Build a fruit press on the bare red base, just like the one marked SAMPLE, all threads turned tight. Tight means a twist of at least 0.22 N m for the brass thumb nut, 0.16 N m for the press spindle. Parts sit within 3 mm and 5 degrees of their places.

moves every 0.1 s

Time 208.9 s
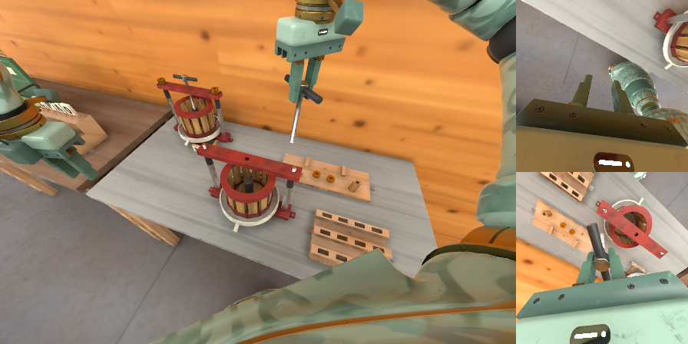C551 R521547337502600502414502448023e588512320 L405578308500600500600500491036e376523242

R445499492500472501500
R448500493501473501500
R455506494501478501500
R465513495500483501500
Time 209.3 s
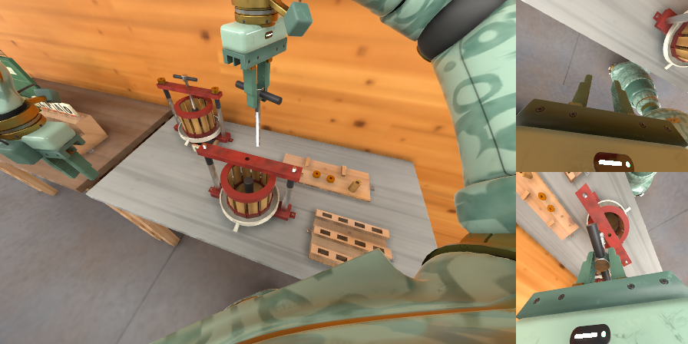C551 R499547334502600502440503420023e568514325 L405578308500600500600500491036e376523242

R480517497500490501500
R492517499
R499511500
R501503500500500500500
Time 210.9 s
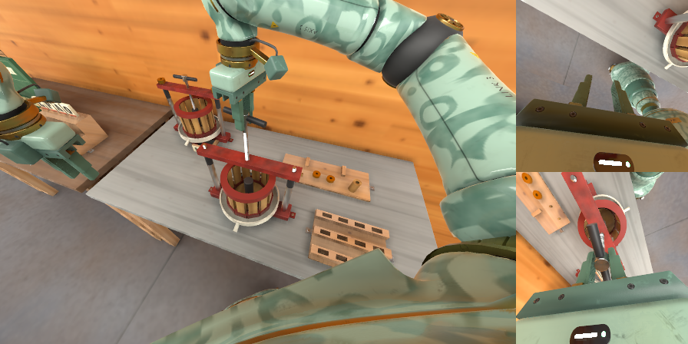C551 R494560333501600502448502415023e564524328 L405578308500600500600500491036e376523242

hold
hold
hold
hold
R500507499
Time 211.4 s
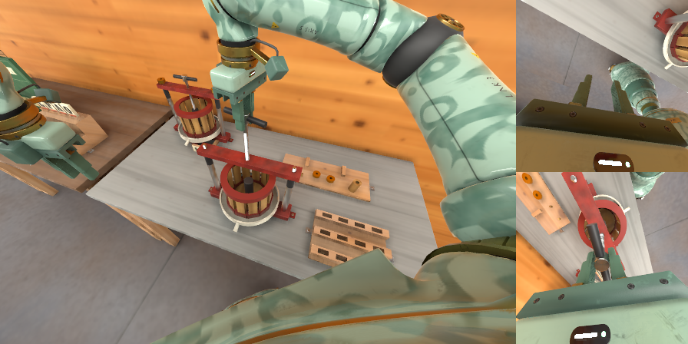C551 R494561333501600502448502415023e564524328 L405578308500600500600500491036e376523242

R500516499
R500523500
R500525500
R501526499
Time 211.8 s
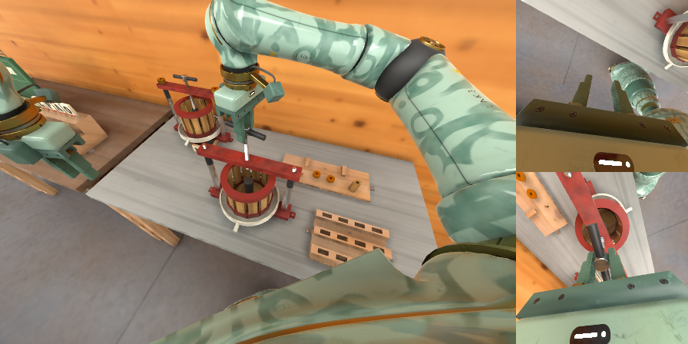C551 R493571333501600502448502415023e564530329 L405578308500600500600500491036e376523242

R501526499
R500523499
R500518500
R500512499
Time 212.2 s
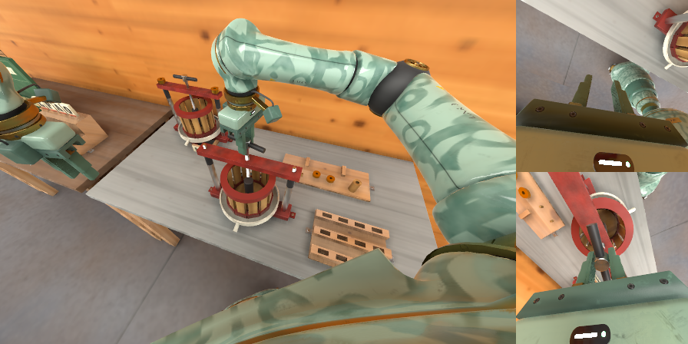C551 R493580333501600502448502415023e565538329 L405578308500600500600500491036e376523242

R500507499
R501506499
R501505500
hold
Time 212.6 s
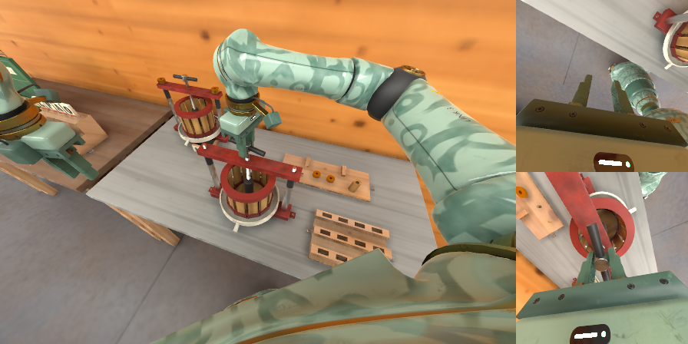C551 R493582334500600501448501415023e565540329 L405578308500600500600500491036e376523242

R500501499
hold
hold
R500501500500525500500
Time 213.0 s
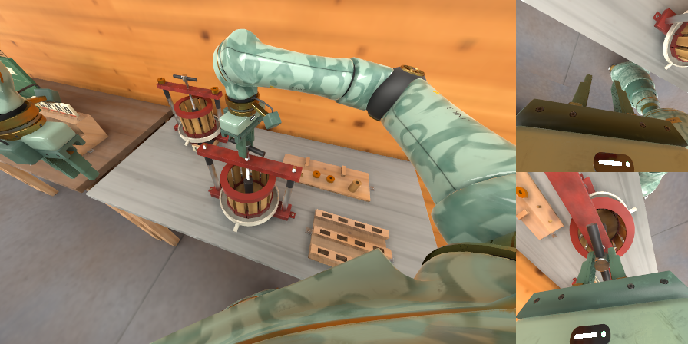C551 R493582333500600502445502416023e565540329 L405578308500600500600500491036e376524242

R500501500500550500500
R500501499500560500500e501484500
R500501499500560500500
R500501499500559500500
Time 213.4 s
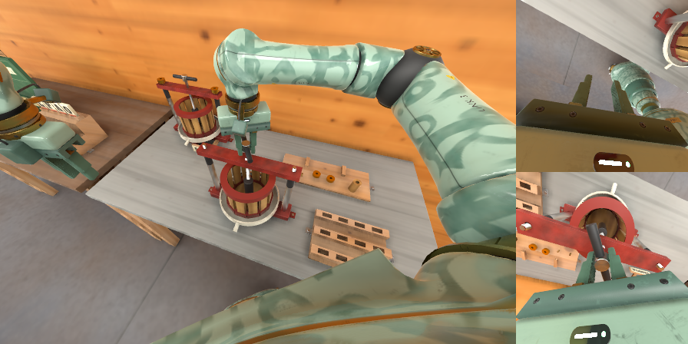C551 R494582333500600502401501488023e566533329 L405577308500600500600500491036e376523242

R500501499500561500500
R500501499500561500500
R500500499499560500500
R499500499499560500500
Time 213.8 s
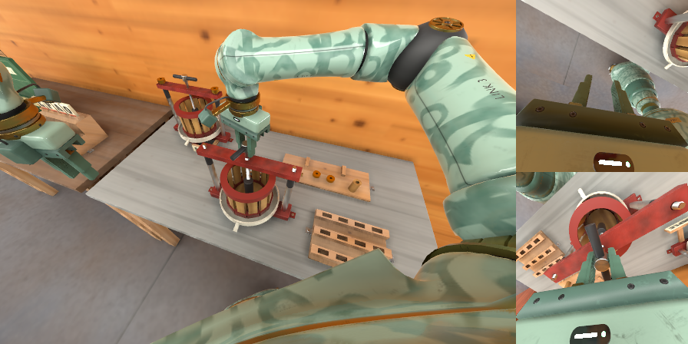C551 R494582333501600501428499570023e566525328 L405577308500600500600500491036e375523242

R499500499500558500500
R499500499500545500500
R499501500500529500517
R500500500500515500500
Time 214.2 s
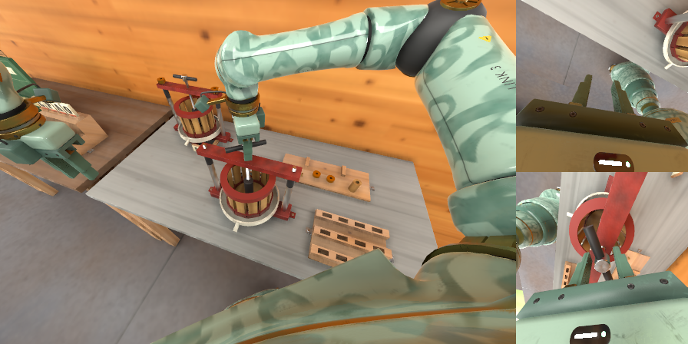C551 R494583333501600502478499598040e565519327 L405577308500600500600500491036e376523242

hold
hold
hold
R500500500
hold
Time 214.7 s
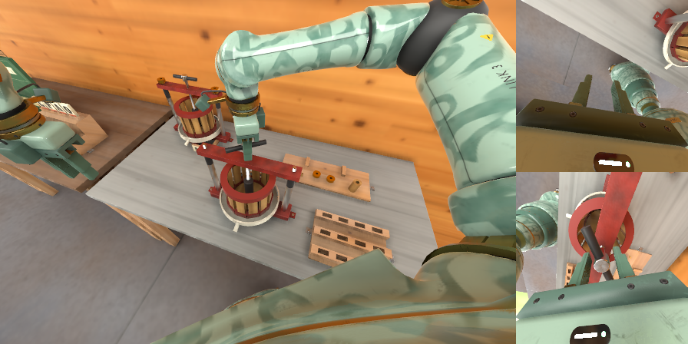C551 R494583333501600502480499598040e565518327 L405577308500600500600500491036e376523242

hold
hold
R500489499
R500477499500500500512
R503465500
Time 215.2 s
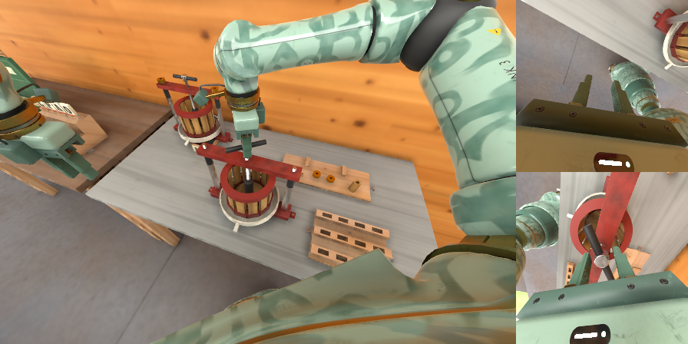C551 R494578333501600502480498598040e566515326 L405577308500600500600500491036e376523242

R509462503
R524481510500502500500
R539505516499503500500
R548520520499504500500
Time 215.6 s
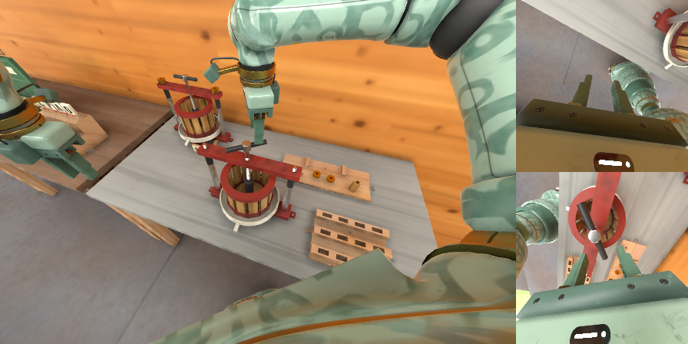C551 R503571337501600501482499598052e575512324 L405578308500600500600500491036e376523242

R548524520500504499500
R547525519500504499500
R546524519500503500500
R547524520500503500500
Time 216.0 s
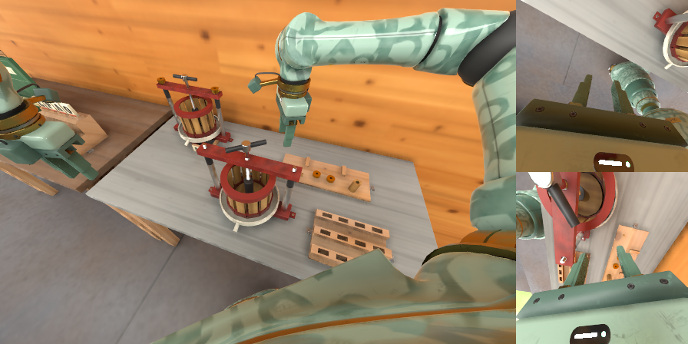C551 R523581346500600501488499599052e591521321 L405577308500600500600500491036e376523242

R547524520500504499500
R546524519501504499500
R546525519501504500500
R545528519500504500500e520513488
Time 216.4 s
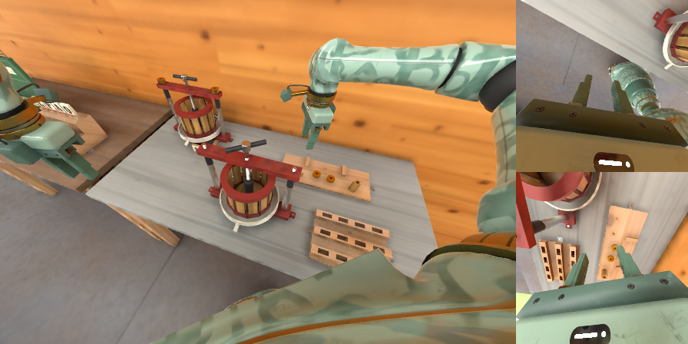C551 R542591355500600501493499600052e603529316 L405577308500600500600500491036e376523242

R542532518500503500500e517514489
R536539515501502499500e512517492
R530545512501502499500
R521548510
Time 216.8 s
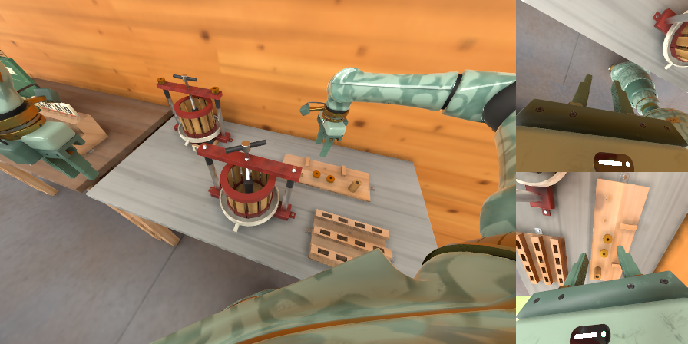C551 R557608362500600500497500600052e608537313 L405578308500600500600500491036e376523242

R516551507
R511548505
R508543503
R505533502
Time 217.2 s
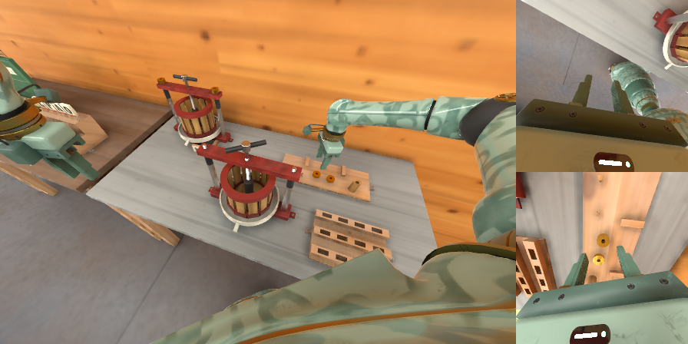C551 R562628365500600500497500600052e606546314 L405578308500600500600500491036e376524242

R503522502
R501511501
R499503500
hold
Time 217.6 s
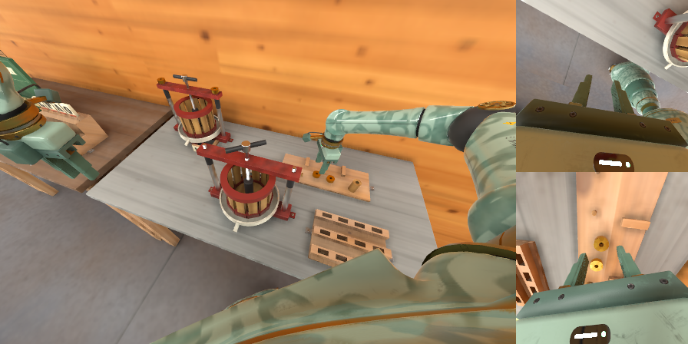C551 R563635366500600500497500600052e605548314 L405578308500600500600500491036e376524242

hold
hold
hold
R500509500
R500518499
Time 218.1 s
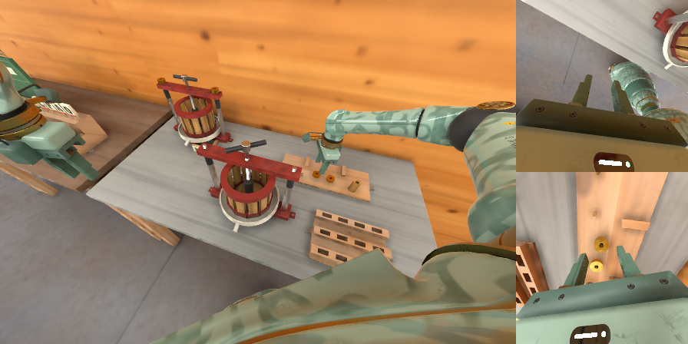C551 R563636366500600501497499600052e604549315 L405578308500600500600500491036e376524242

R500523499
R500524500500500501500e491509504
R499522500
R500517500500500500500
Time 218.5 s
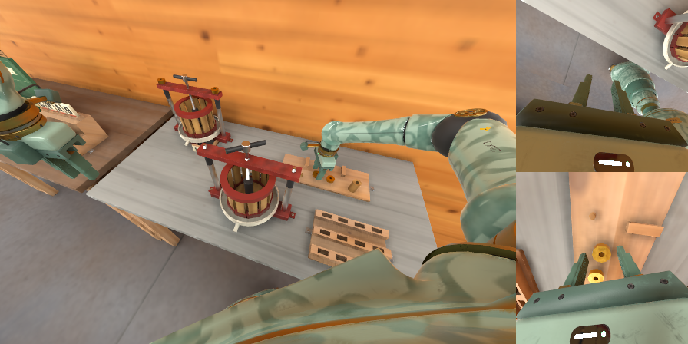C551 R563646366499600500498500600052e601553316 L405578308500600500600500491036e376524242

R500510499
hold
hold
R500499500500500500460
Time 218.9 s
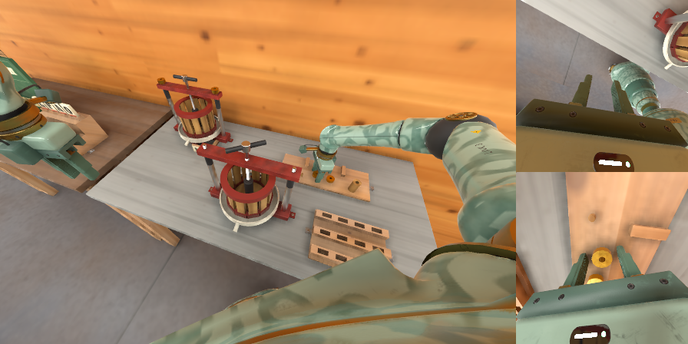C551 R562649366499600500498500600052e600555316 L405578308500600500600500491036e376524242

R500499500500500500460
R500499500500500500462
hold
hold
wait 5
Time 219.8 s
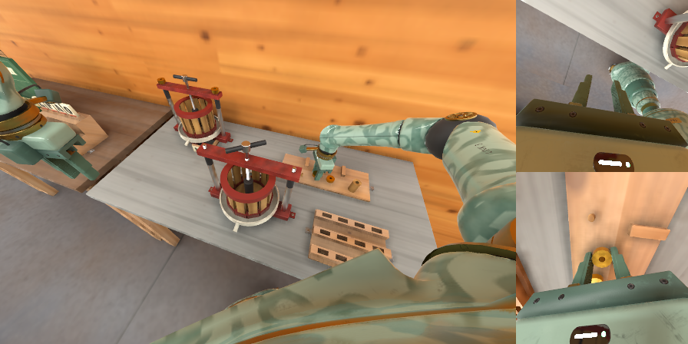C551 R562649366499600500498500600032e600555316 L405578308500600500600500491036e376524242

R500488499
R499477499
R498465500
R497456499500499500500
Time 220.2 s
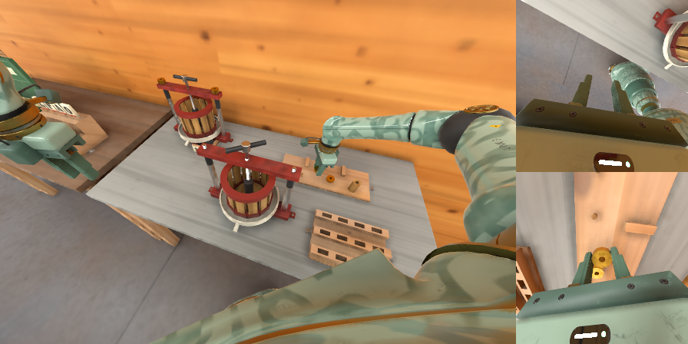C551 R562638366499600500497500600032e603551315 L405578308500600500600500491036e376524242

R494449499500497500500
R491447498499496500500
R489446497499496500500
R489445497499496500500e503476499
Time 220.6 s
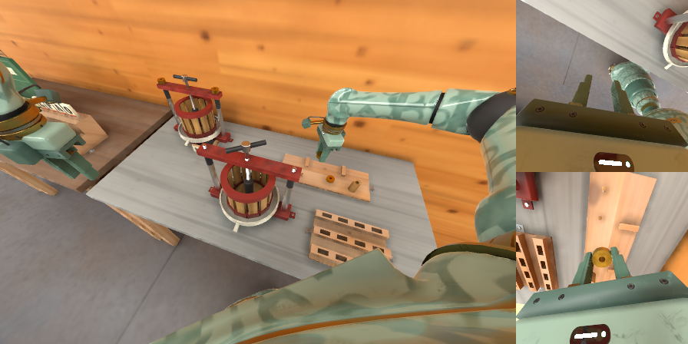C551 R559616365500600501492499600032e607542313 L405578308500600500600500491036e376524242

R489445498499496500500
R489445498500496500500
R488446497500495500500
R487445497499495500500
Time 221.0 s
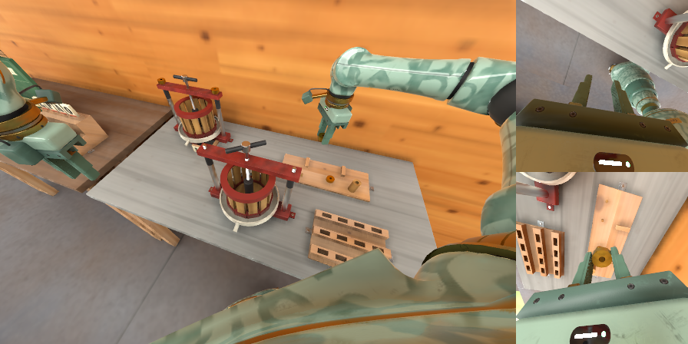C551 R554593364500600501485499599032e608533313 L405578308500600500600500491036e376524242

R485446497499496499500
R481448497500496500500
R472455495500495500500e483475507
R462463493499495500500e475475511
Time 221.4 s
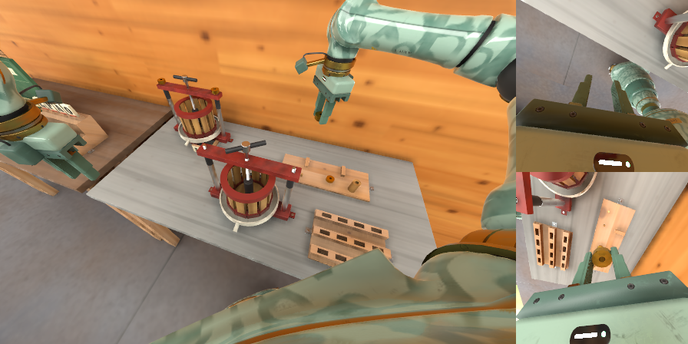C551 R545573362500600501479499598032e603524315 L405578308500600500600500491036e375524242

R454476491499496500500e470479513
R448487490500497500500e466487515
R446495489500497500500e465491514
R446498489500497500500
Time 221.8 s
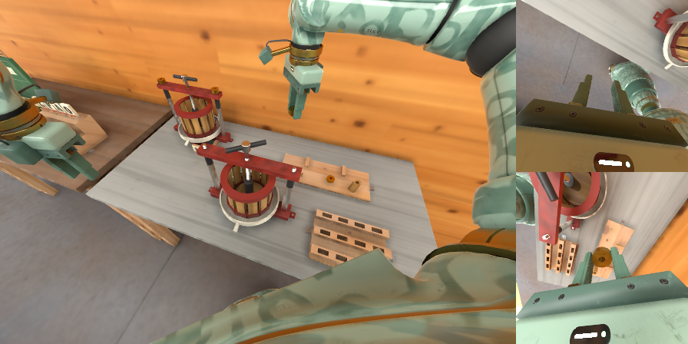C551 R524568357502600501474500597032e589517321 L405578308500600500600500491036e376524242

R447499489500497501500
R446499489500497501500
R446500489500497501500
R446500489501497501500
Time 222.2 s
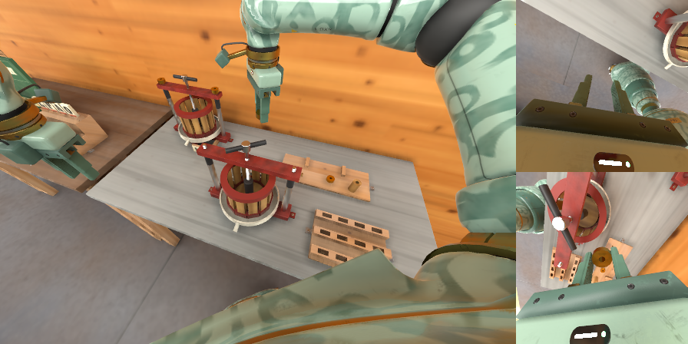C551 R501568352501600500470500595032e571514325 L405578308500600500600500491036e376523242

R446499489501497501500
R446499489
R446499489500498500500
R446500490500497500500
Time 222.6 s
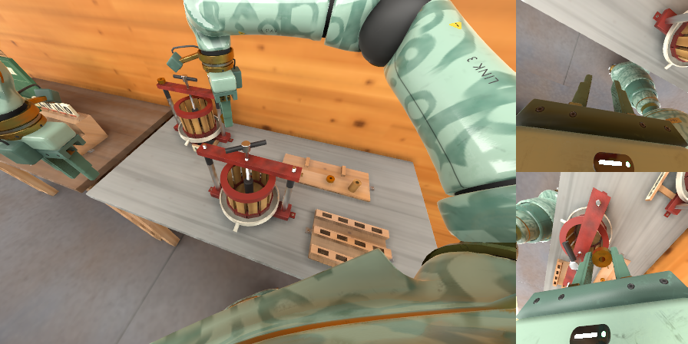C551 R478568347502600500466500594032e549514325 L405578308500600500600500491036e376524242

R450501490501497501500
R456505491501498501500
R472515495e472509493
R486525498501499501500
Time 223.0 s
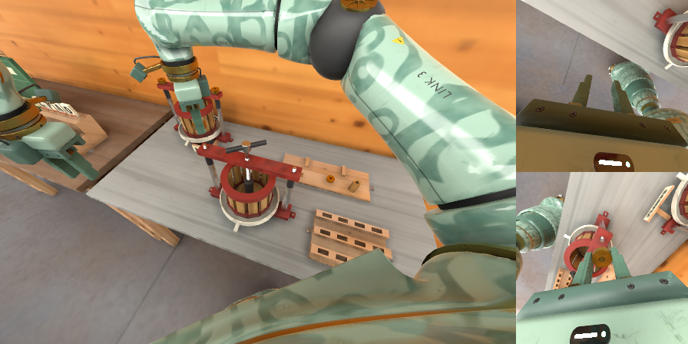C551 R462573344502600501464500593032e531518321 L405578308500600500600500491036e376524242

R496526500
R500520500
R501511500
hold
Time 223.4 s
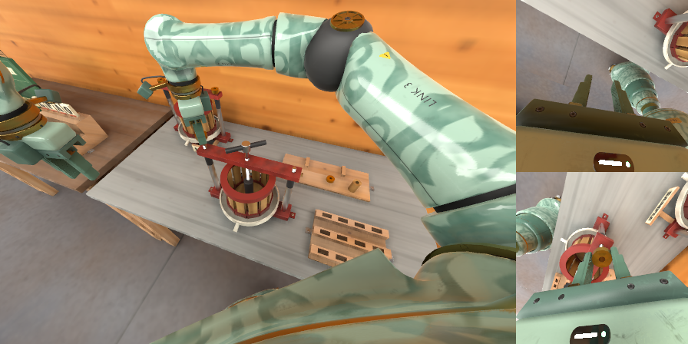C551 R461580344501600501463499593032e531522322 L405578308500600500600500491036e376524242

hold
hold
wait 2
R501503499
R501508499
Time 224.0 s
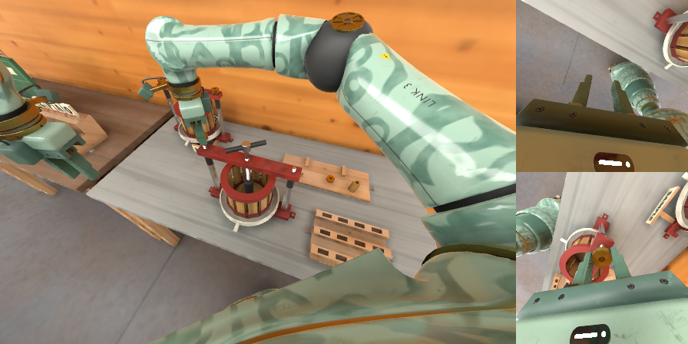C551 R461581344501600501463499593032e531523322 L405578308500600500600500491036e376524242

R501509499
R501508500
R501507499
R500507499
